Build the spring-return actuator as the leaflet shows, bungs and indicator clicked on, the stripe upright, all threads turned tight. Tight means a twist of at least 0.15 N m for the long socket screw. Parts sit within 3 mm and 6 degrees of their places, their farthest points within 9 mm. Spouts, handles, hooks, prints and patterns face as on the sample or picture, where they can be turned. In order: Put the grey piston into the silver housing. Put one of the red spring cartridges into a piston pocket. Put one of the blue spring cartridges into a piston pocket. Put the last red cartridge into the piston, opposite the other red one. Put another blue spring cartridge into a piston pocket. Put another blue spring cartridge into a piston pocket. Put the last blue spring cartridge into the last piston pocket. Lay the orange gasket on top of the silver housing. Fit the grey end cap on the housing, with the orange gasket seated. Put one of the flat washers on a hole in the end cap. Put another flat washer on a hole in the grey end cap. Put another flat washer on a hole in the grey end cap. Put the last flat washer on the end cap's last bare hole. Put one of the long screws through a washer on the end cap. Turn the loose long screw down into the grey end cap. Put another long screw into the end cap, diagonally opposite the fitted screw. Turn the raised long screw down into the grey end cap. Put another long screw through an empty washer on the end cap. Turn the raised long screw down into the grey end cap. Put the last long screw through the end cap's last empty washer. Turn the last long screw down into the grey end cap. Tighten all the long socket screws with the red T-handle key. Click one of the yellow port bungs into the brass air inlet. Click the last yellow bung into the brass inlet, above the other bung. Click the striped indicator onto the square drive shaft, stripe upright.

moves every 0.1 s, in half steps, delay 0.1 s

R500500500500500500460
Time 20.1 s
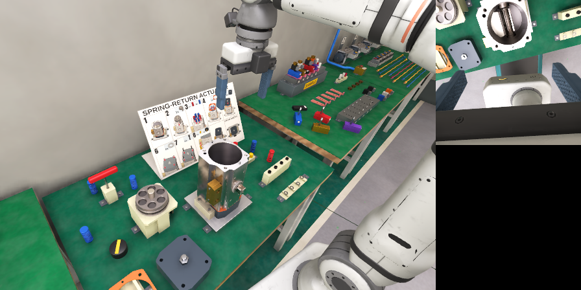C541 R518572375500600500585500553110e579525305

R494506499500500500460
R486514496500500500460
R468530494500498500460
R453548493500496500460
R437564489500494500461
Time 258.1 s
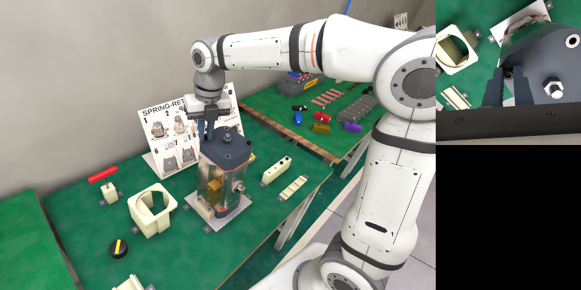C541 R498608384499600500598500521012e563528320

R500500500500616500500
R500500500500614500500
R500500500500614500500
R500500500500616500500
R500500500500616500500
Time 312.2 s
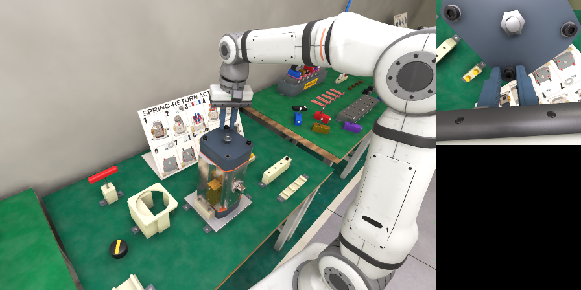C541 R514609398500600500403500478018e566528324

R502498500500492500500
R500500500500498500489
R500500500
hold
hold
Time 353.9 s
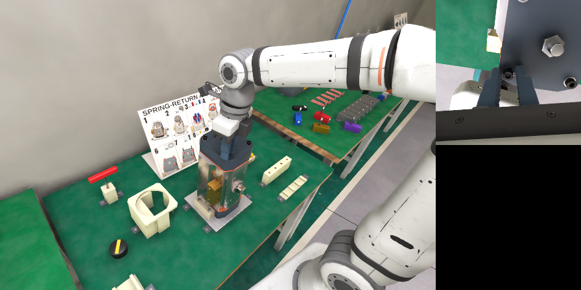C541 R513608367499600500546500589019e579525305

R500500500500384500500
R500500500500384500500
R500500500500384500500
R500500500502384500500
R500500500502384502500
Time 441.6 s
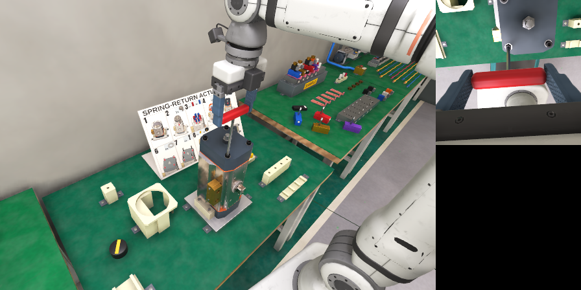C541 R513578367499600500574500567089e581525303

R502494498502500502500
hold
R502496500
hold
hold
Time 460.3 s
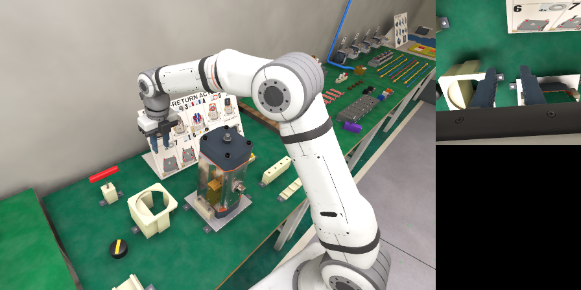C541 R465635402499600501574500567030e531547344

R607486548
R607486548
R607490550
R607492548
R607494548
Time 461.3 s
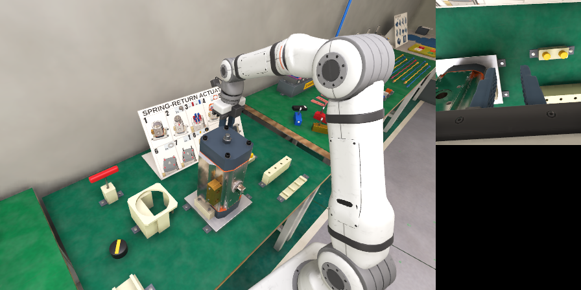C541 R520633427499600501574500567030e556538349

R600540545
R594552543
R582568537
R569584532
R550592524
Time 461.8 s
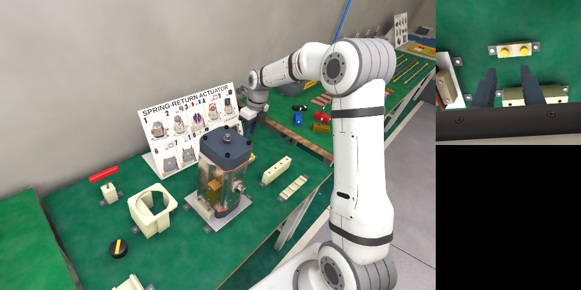C541 R543647437499600500574500567030e564541358

R533588514
R515572506
R506550503
R502528500500500500500
R502512500
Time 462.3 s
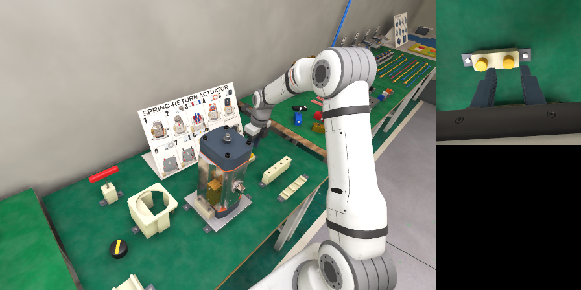C541 R549665440500600501574500567030e565549368

hold
hold
hold
R498508500
R498520500
R500534500
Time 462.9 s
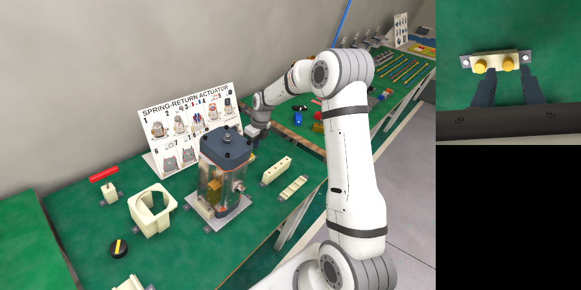C541 R549667440500600501574500567030e565550369

R502538500
R500534500
R500524498
R500512500
hold
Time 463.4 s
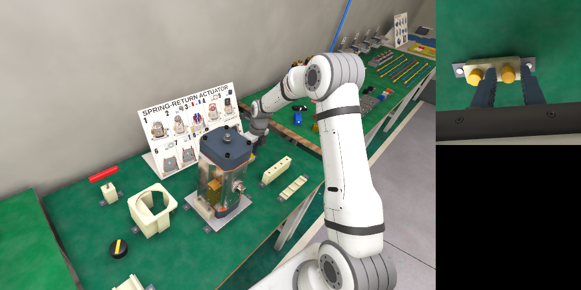C541 R549675440500600500574500567030e564553373

hold
R500498500500500500470
hold
hold
hold
hold
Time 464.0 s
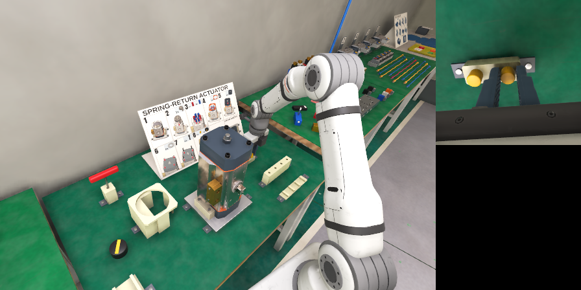C541 R549675440500600500574500567017e564553373

hold
R500498500
R500488498
R500474498
R500450500
R500432502
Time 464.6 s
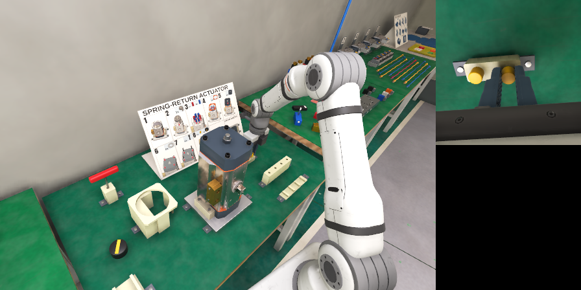C541 R549673440500600500574500567016e564552372

R500426500
R500432498
R500450500
R500466500
R500484500
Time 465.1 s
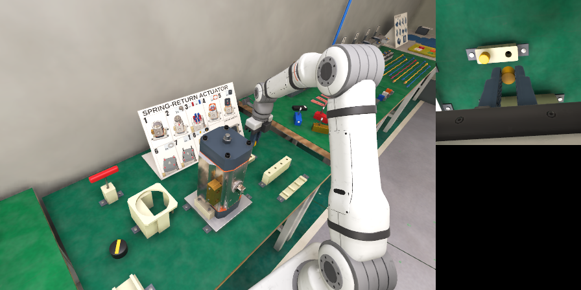C541 R549657440499600501574500567016e566546365

hold
hold
hold
B498500500
B490500500
B479500500
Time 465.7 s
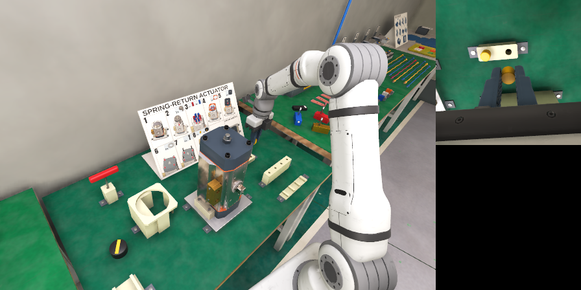C541 R549655440500600500574500567016e566545363

B468500500
B459500500
B451500501
B445500501
B441500501
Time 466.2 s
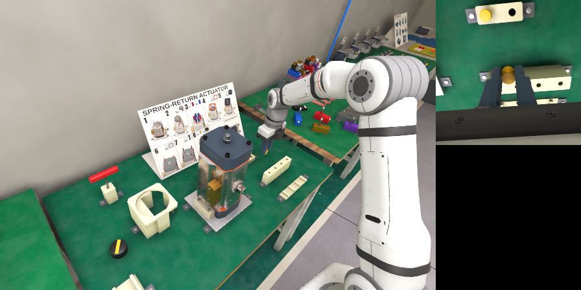C541 R558655426500600500574500567016e575545349

B439500501
B440500501
B443500501
B448500501
B456500502
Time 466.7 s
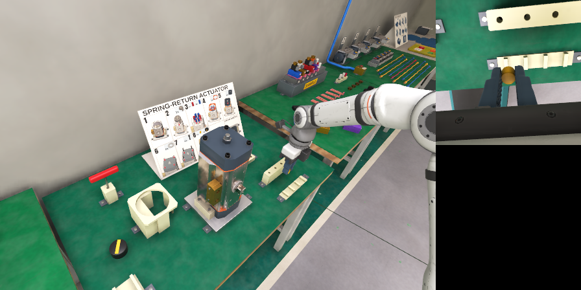C541 R576655398499600500574500567016e591545324

B465500502
B476500502
B487500502
hold
hold
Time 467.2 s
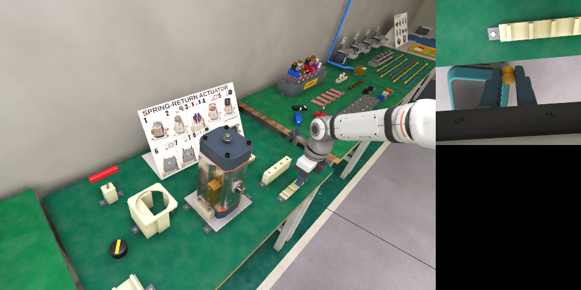C541 R583654387499600501574500567016e599545310

hold
R493500493504500500500 B500500500
R481500488510502503500
R464498480519502506500
R453498475527502509500
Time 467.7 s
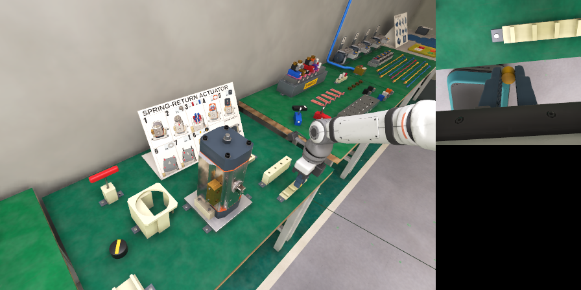C541 R580655385498600505575498566016e599544309

R447498470533504514500
R447498470534506516500
R447498472534506518500
R447498472534506518500
R449496472532506520500
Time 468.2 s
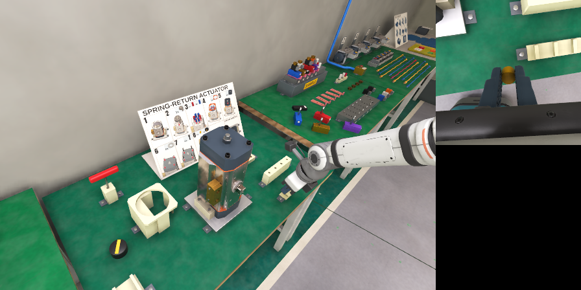C541 R567655378487593533578489561016e597537296

R451494472532504522500
R451494474532504524500
R449494474529504525500
R447494472529504527500
R447494472527502529500
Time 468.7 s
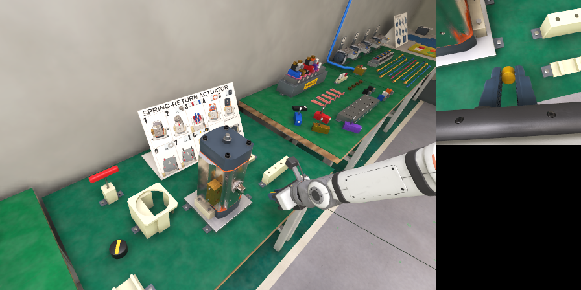C541 R554653372472577558583489554016e595534288

R449494470525500531500
R449492470525500531500
R449492468525500531500
R447492468523498533500
R447492468520496534500
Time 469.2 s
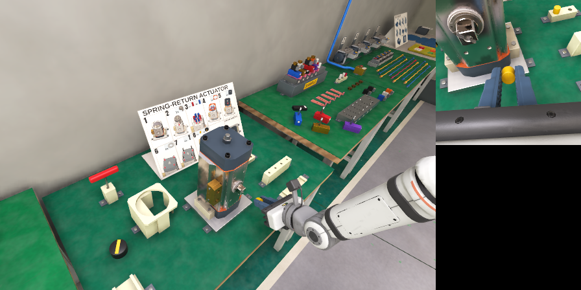C541 R541652364456553573585500552016e589535289

R445492468520494534500
R446492464520492534500
R446492464518492534500
R443490469518490534500
R442490475516490534500
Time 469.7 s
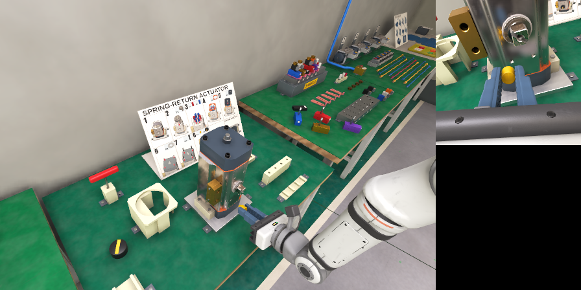C541 R527650355440524576580515558016e576543296

R447492488515492530500
R456492499513494526500
R469494509512498519500
R483496510507500513500
R493498505503500506500
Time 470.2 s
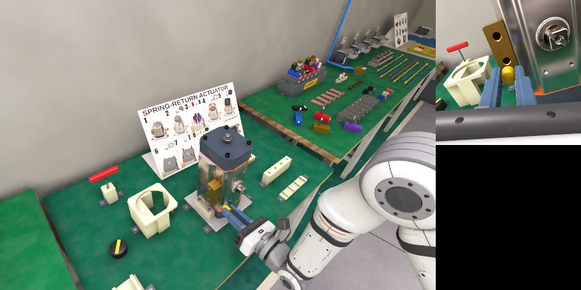C541 R516648354433501575572525564016e563554302

hold
R500500500
hold
hold
R500500500504498502500
R500500502506498505500
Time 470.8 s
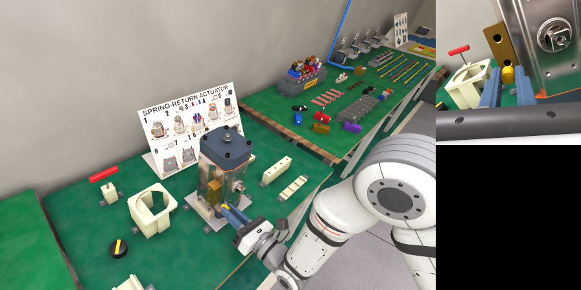C541 R515648354433499574572526565016e562556303

R495500506507498507500
R493498509507498507500
R486498515506498505500
R484498518
R484500516
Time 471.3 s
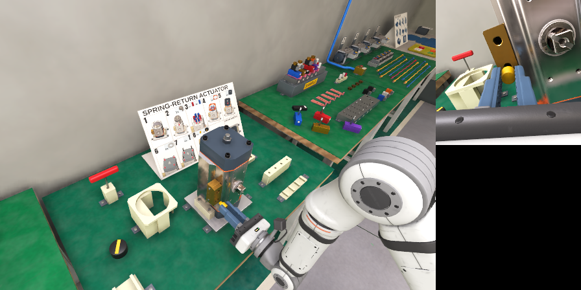C541 R513648357432492573569526567016e560560306

R486500515
R489500513
R489498513
R490500513
R488500515
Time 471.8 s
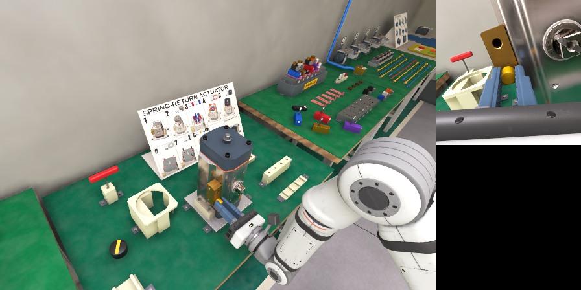C541 R511648359432492573569526567016e560560307

R490500515
hold
hold
R495500509
R497500506
R502500502
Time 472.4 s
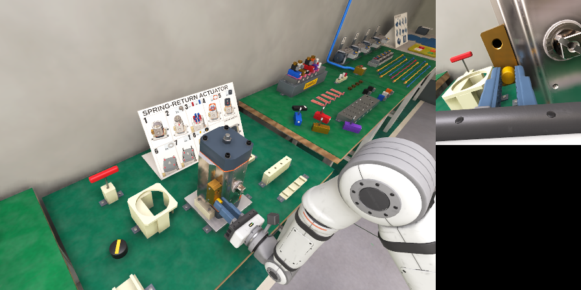C541 R510648360432492573569526567016e560560307

R504500498
R506500497
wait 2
R504500498
R502500500500500500510
hold
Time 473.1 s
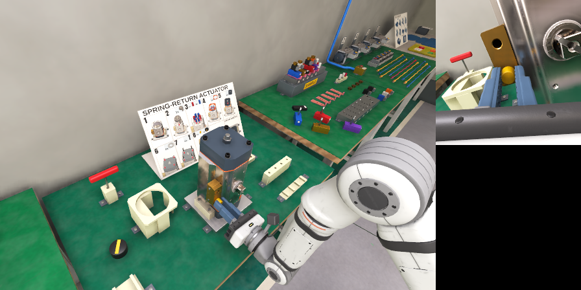C541 R510648360432492573569526567016e560560306

hold
R502500500
R502500498
R511500489
R523502478500500498500
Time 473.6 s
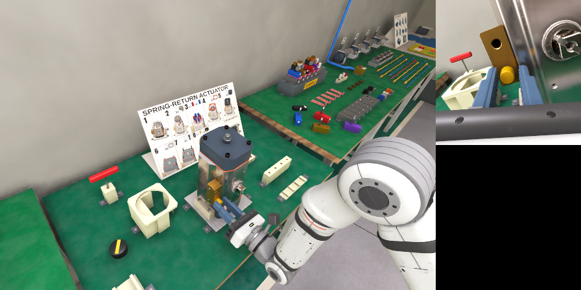C541 R511648359432492573569526567026e560560307

R539508476493502491500
R553518480486504482500
R563528493478508477500
R570536508477512473504
R572542520475514473500
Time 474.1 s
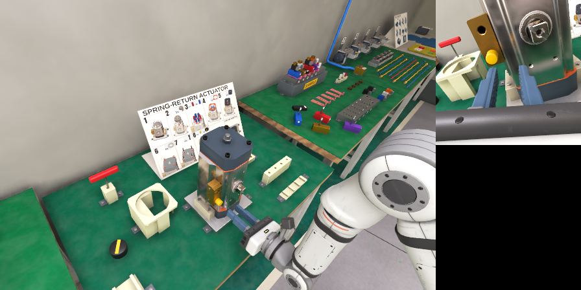C541 R523652355435509575575524562026e565555305

R572542524475514473500
R572544526473514473500
R571544528473516473500
R571542532473516475500
R570538542473516475500
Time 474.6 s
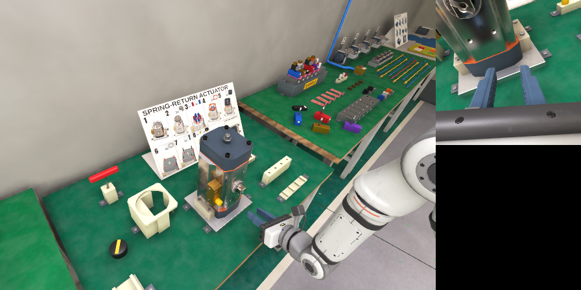C541 R541664362451540577587517547030e577548305

R568526560472516477500
R560516577472514477500
R542496593472510479500
R523478601474508479500
R505462603474504481500
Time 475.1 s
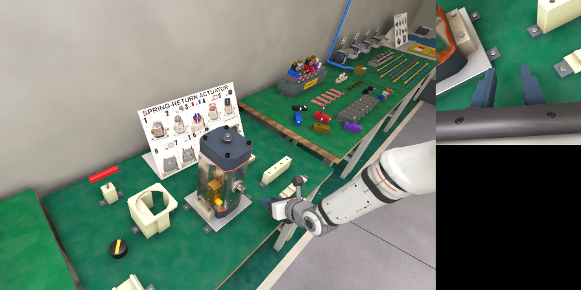C541 R555668378467563570593510534030e588544305

R491456598474500481500
R481450595474496483500
R472446589474492483500
R470446589475492485500
R470452591475492485500
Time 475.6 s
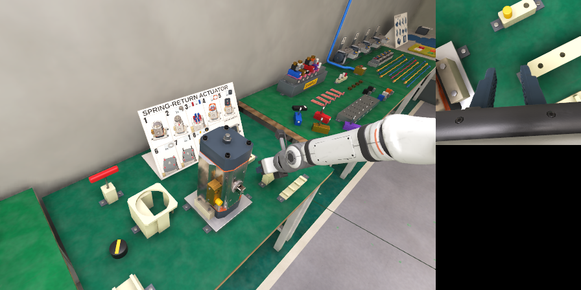C541 R552655405479583552594502535030e590545308

R467462595477492487500
R465476599477492487500
R466508593477492487500
R469540581477492487500
R480566552477492489500
